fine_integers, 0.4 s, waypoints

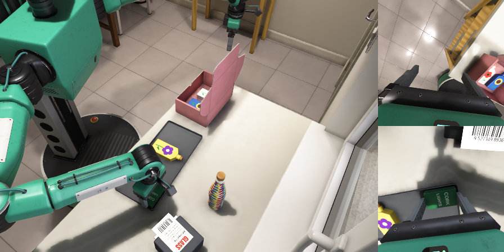R 522 -382 757, 0 0 -100, -29 -96 0, 76. L 666 350 885, -1 0 -100, 0 -100 0, 110. Base. Camera 724 -764 1651, -13 61 -78, 97 23 2
52228,-38156,75725,31081,-4557,-68,7647,66575,35048,88545,31376,13,-135,11000,0,0,0

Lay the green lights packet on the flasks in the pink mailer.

52302,-37857,78522,31077,-4554,-56,7452,66579,35051,88541,31373,14,-134,11000,-3,-5,-1
